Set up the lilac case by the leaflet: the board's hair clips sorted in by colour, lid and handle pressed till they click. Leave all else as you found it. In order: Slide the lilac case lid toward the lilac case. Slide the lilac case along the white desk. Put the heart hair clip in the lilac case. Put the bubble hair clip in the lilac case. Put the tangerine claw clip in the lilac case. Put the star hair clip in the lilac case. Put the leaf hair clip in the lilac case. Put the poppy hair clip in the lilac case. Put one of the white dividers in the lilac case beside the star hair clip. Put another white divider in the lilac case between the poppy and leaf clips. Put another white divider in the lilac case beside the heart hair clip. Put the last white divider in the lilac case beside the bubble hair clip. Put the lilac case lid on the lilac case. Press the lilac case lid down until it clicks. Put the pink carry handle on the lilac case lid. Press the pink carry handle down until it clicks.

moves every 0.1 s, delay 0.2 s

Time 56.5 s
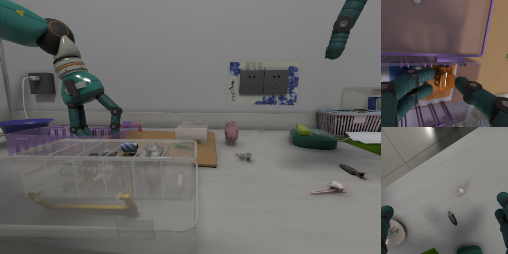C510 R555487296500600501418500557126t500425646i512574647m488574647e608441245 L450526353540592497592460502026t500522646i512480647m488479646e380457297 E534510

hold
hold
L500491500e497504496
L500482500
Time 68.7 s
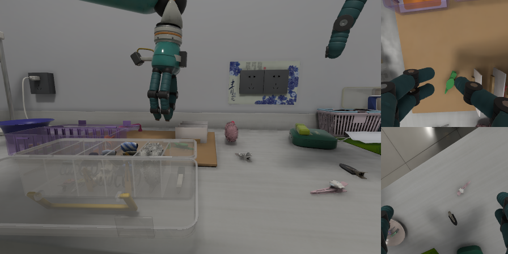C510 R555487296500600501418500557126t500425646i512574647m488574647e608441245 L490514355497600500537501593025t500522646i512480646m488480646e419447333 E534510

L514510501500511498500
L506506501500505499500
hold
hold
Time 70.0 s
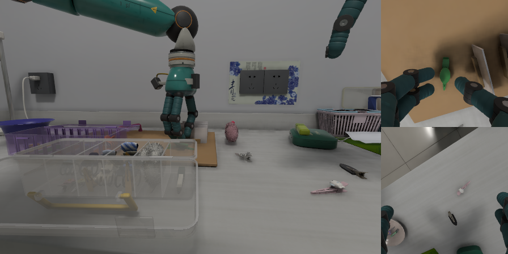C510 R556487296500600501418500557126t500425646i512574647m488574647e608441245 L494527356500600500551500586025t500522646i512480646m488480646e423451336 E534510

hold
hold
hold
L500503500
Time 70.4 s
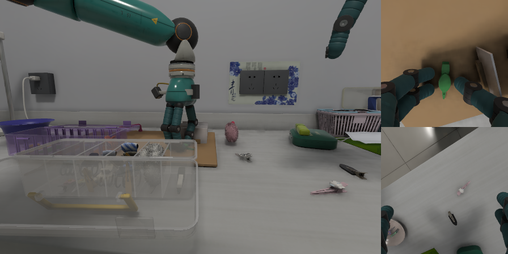C510 R555487295500600501418500557126t500425646i512574647m488574647e608441245 L494530356500600500551500586024t500521645i512480646m488480646e424451337 E534510

L500504500
Lt500501500
Li500500501m500500501
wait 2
L500503500m500499501
L500502500t500497500i500504500m500504500
Lt500496500i500505500m500505500
Lt500495500
Lt500496500i500505500m500505500
Lt500496500i500506500m500506500
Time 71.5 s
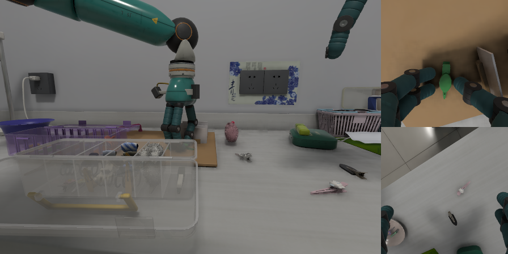C510 R555487295500600501418500557126t500425646i512574647m488574647e608441245 L493530356499600500551501586020t500519645i512481647m488482647e424451337 E534510

Lt500496500
Lt500496500i500506499m500507499
L501503502t500496500i500507499m500507499
Lt500501500i500501500
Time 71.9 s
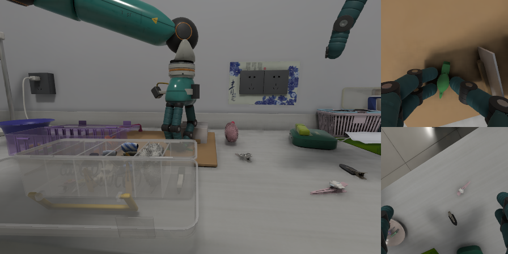C510 R555487296500600501418500557126t500425646i512574647m488574647e608441245 L493530356499600499551501586013t500514645i512486647m488483647e424451337 E534510

Lt500501500
Lm500508499
hold
hold
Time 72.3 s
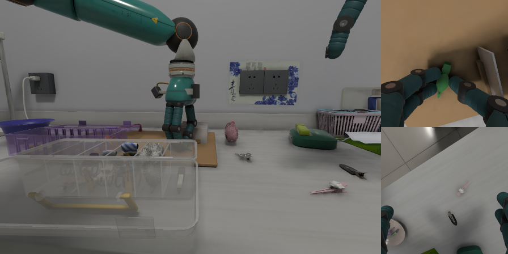C510 R555487296500600501418500557126t500425646i512574647m488574647e608441245 L494530356500600499551501586012t500515646i512487647m488484648e424451337 E534510

Lm500508499
Lm500509499
hold
Lm500510498
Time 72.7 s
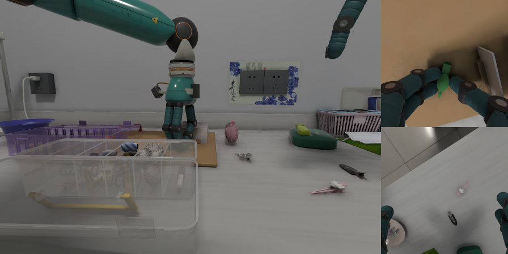C510 R555487296500600501418500557126t500425646i512574647m488574647e608441245 L493530356500600499551501586012t500515646i512487647m488484648e424451337 E534510

Lm500510498
hold
Lt500498499i500502499m500506498
Lt500495498i500505498m500508497
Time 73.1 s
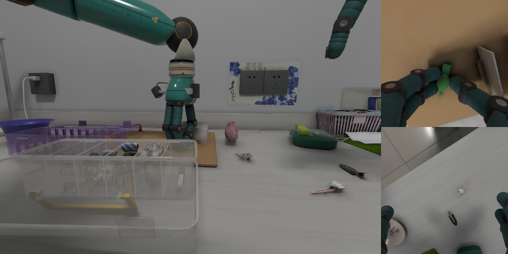C510 R555487296500600501418500557126t500425646i512574647m488574647e608441245 L494530356500600499551501586012t500515646i512487647m488485649e424451337 E534510

hold
L500502502
L497495501501501500500i500503499
L492486501501503500500
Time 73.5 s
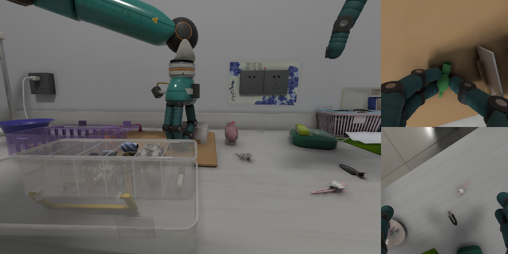C510 R555487296500600501418500557126t500425646i512574647m488574647e608441245 L494530356500600499551501586010t500514645i512488646m488486648e424451337 E534510

L481475499500508500500
L469470498500513500500
L458474498501517500500
L449483497500521500500
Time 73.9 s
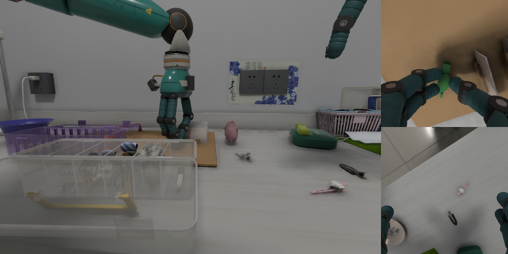C510 R555487295500600501418500557126t500425646i512574647m488574647e608441245 L487522356500600500559500581009t500514645i512488646m488487648e415449332 E534510

L442491497500525500500
L438497497500527501500
L436500497500528501500
L435501497500528501500e463510457
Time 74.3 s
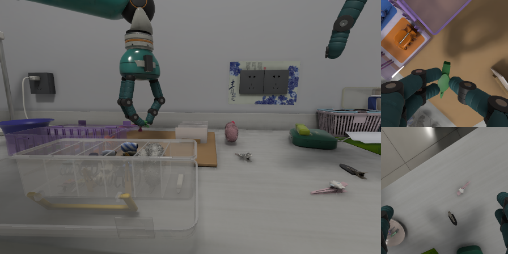C510 R555487296500600501418500557126t500425646i512574647m488574647e608441245 L464515355501600501582499557009t500514645i512488646m488487648e395451317 E534510

L437501497500527501500e469512459
L442500498500525500500e475512462
L449500498500522501500
L457500498500519501500
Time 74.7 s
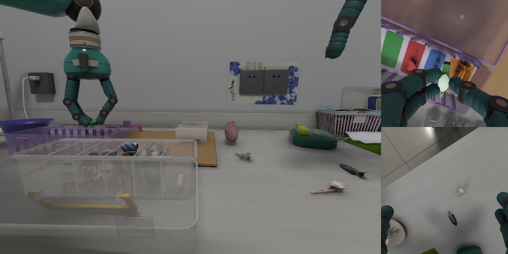C510 R555487296500600501418500557126t500425646i512574647m488574647e608441245 L437515353500600500598500520009t500514645i512488646m488487648e381455299 E534510

L469500498500514501500
L481500499500509500500
L491500500
L497500500500501501500
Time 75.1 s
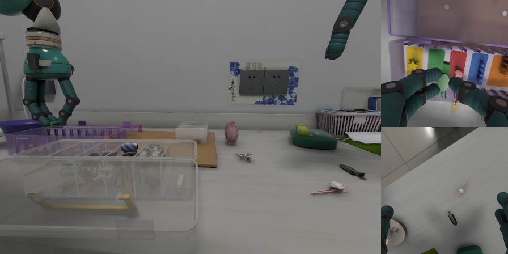C510 R558488296500600501418500557126t500425646i512574647m488574647e610442245 L423517354500600500600500494009t500514645i512488646m488487648e379458292 E534510

hold
hold
L501505502500495500500
L501512503500491500500
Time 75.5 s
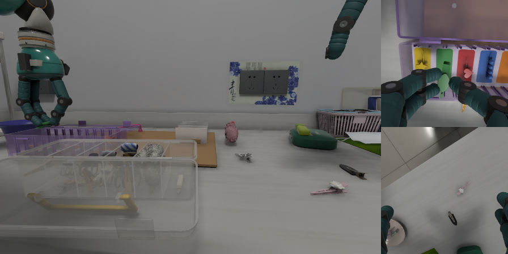C510 R558488296500600501418500557126t500425646i512574647m488574647e610442245 L421517354500600500600500492009t500514645i512488646m488487648e379458291 E534510

L501520502500493500500e501502503
L501526501500497500500e500503502
L500524500
L500518500t500496499m500504499
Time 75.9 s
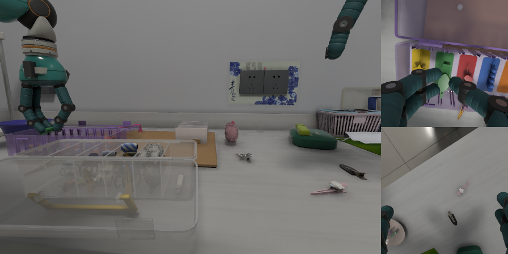C510 R555487296500600501418500557126t500425646i512574647m488574647e608441245 L419522353500600500600500502009t500514645i512488646m488487648e378457291 E534510

L500511500t500499500i500501500m500501500
Lt500501500i500499500m500499500
Lt500502500i500498500m500498500
Lt500503500i500496500m500496500
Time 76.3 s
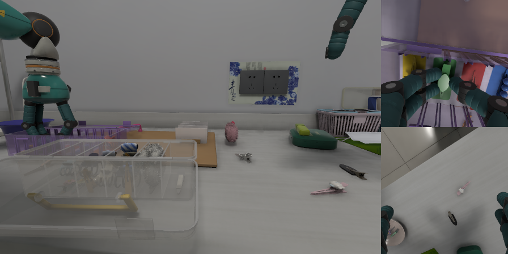C510 R555487296500600501418500557126t500425646i512574647m488574647e608441245 L419529353500600500600500502010t500515646i512488647m488487648e378457292 E534510

hold
hold
L500491500t500500499
L501481500t500502500i500497500m500495500
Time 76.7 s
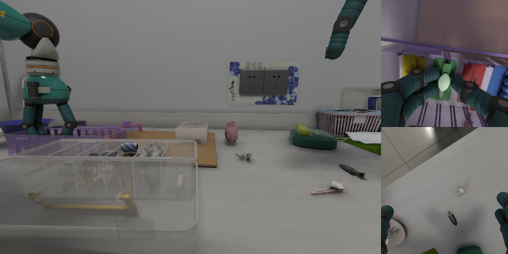C510 R555487296500600501418500557126t500425646i512574647m488574647e608441245 L419529353500600500600500502016t500518646i512485647m488484648e378457292 E534510

L505471501t500511500i500488500m500488499
L512466504500500501500t500519500i500480500m500481499e504499509
L522470508500501503500t500525500i500474500m500476499e509497520
L531479512500502505500t500526500i500474500m500475500e515493530
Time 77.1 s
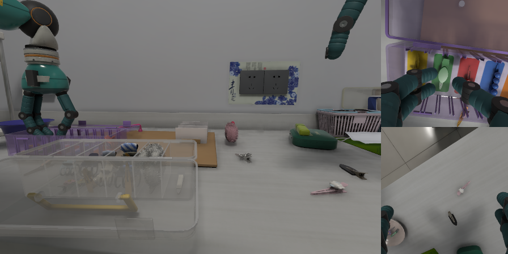C510 R555487295500600501418500557126t500425646i512574647m488574647e608441245 L420519354499600500600501502028t500523646i512479647m488477647e378456293 E534510

L541490515500502506500e523491540
L548497518500502506500m500490499
L554500520500502507500
L557501521501502508500
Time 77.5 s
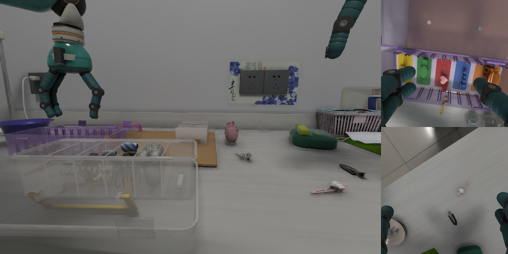C510 R555487296500600501418500557126t500425646i512574647m488574647e608441245 L435512359492600501600508499082t500550646i512451647m488451647e388452309 E534510

L561501522501503508500
L562500523500503508500
L561500522500503509500e568493537
L559500521501503508500
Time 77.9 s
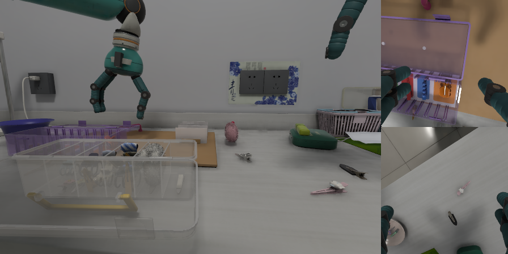C510 R555487296500600501418500557126t500425646i512574647m488574647e608441245 L461512369480598502598520496086t500552646i512450647m488449646e412449330 E534510

L556499520501503507500
L551501518500503507500
L543502516501502506500
L535504513501502505500
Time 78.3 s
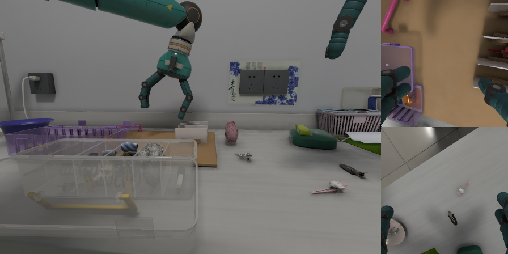C510 R555487296500600501418500557126t500425646i512574647m488574647e608441245 L488512379466594503594534491086t500552646i512450647m488449646e442449341 E534510

L525506509
L516507506500501502500
L508505503
hold
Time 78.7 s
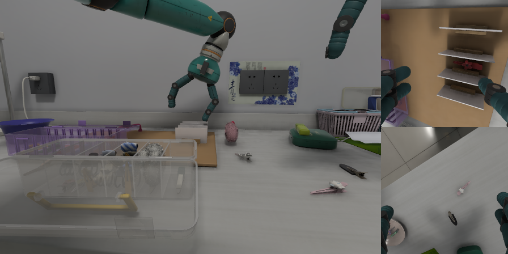C510 R555487296500600501418500557126t500425646i512574647m488574647e608441245 L500514383461592504592539490086t500552646i512450647m488449646e459452342 E534510

hold
hold
hold
L499506500
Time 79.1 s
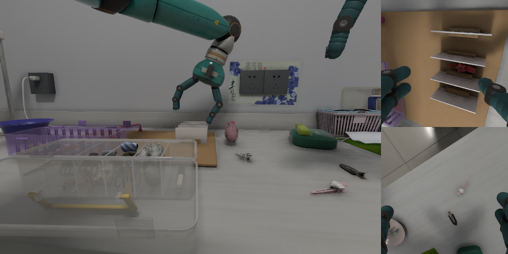C510 R555487296500600501418500557126t500425646i512574647m488574647e608441245 L500514384461592504591539490086t500552646i512450647m488449646e460452342 E534510

L499513500
L499519500
L499521500
L499517501
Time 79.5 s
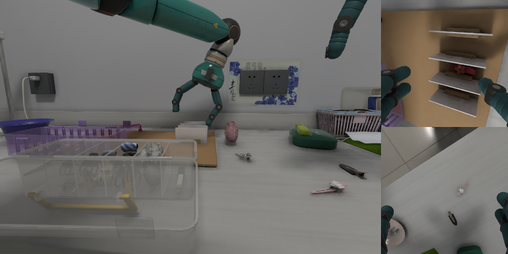C510 R555487296500600501418500557126t500425646i512574647m488574647e608441245 L500518384461592504591539490086t500552646i512450647m488449646e459454342 E534510

L497510501
L494504501
L491501501
L488500501
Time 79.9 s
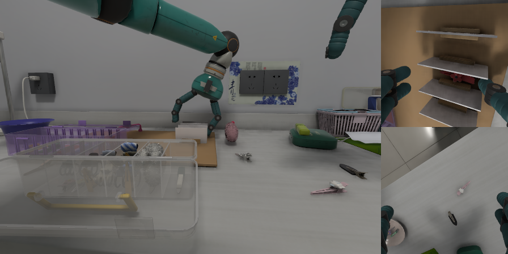C510 R555487296500600501418500557126t500425646i512574647m488574647e608441245 L499524384461592504591539490086t500552646i512450647m488449646e458457343 E534510

L486500501
L484500502
L484500502
L483500502
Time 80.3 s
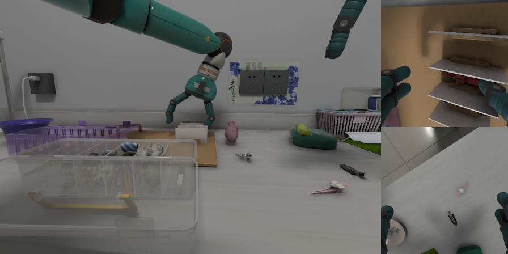C510 R555487296500600501418500557126t500425646i512574647m488574647e608441245 L494524384461592504591539490086t500552646i512450647m488449646e453456343 E534510

L483500502
L484500502
L485500502
L487500501e490495498
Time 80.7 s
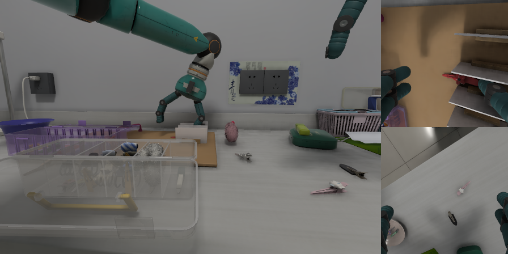C510 R555487296500600501418500557126t500425646i512574647m488574647e608441245 L486524385461592504591539490086t500552646i512450647m488449646e447455343 E534510

L489500501
L493500501501500500500
L495500501
L499499500
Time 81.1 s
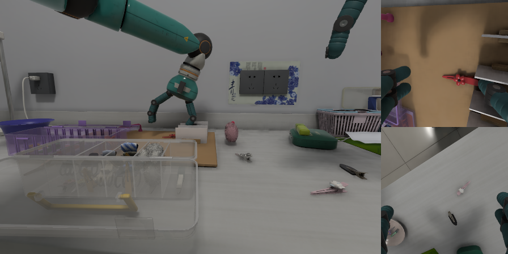C510 R556487295500600501418500557126t500425646i512574647m488574647e608441245 L481524386461592504591539490086t500552646i512450647m488449646e443454342 E534510

L502497500
hold
hold
hold
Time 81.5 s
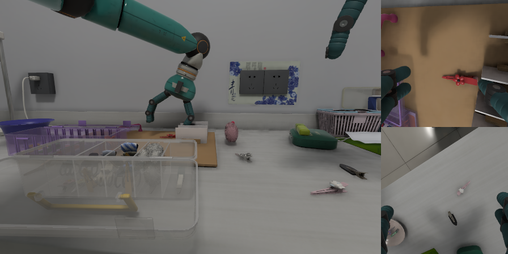C510 R556487296500600501418500557126t500425646i512574647m488574647e608441245 L481524386461592505591539490086t500552646i512450647m488449646e443454342 E534510

L500491500
L500480499499501500500t500493500i500503500m500505501
L500472499498505499500t500485500i500511500m500513501
L500469500496510497500t500487500i500511500m500512500
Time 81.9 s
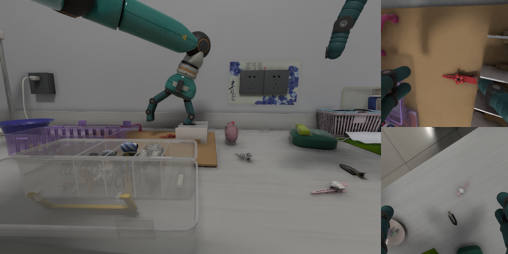C510 R555487296500600501418500557126t500425646i512574647m488574647e608441245 L481519386461592504591539489085t500551646i512450647m488449646e442452342 E534510

L499477499492519495500i500511500m500511500
L499488499489529493500i500512500m500512500
L499495499488537490500t500495500i500512500m500512500
L500499499488541489500t500489500i500512500m500512500
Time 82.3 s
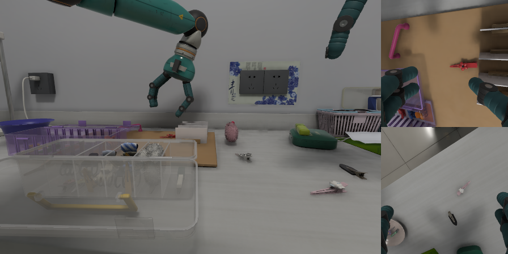C510 R555487296500600501418500557126t500425646i512574647m488574647e608441245 L481510385467594504588532466061t500539646i512461647m488462647e438449340 E534510

L499500499490543489500t500488500i500513500m500512500e481499495
L499503499492544489500t500487500i500506500m500506500
L499511499494541489500t500494500i500506500m500506500
L500520499496536490500i500501499m500501499
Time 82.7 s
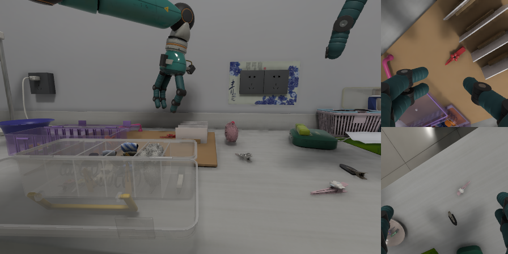C510 R556487296500600501418500557126t500425646i512574647m488574647e608441245 L481510385485599502554510416036t500529646i512475647m488476647e429450338 E534510

L500520500498526493500t500496499i500505499m500505499
L500514499499517495500t500498500i500501500m500501500
L500507499499509497500t500495499i500503500m500503500
Lt500499500i500500501m500499500
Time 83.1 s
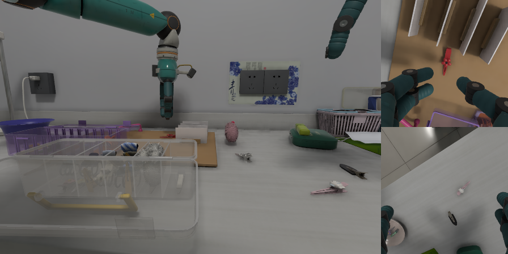C510 R555487296500600501418500557126t500425646i512574647m488574647e608441245 L481517384498600500510501401026t500523646i512479646m488480646e424453337 E534510

hold
Lt500501500i500499500m500499500
L500501500
L500506500500501500500
L500513499
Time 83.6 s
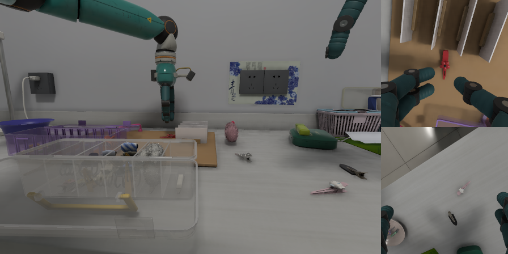C510 R555487296500600501418500557126t500425646i512574647m488574647e608441245 L481518384500600500505500400024t500521645i512480647m488480646e423453337 E534510

L501520499500501500500
L500524500
L500522500
L500516500
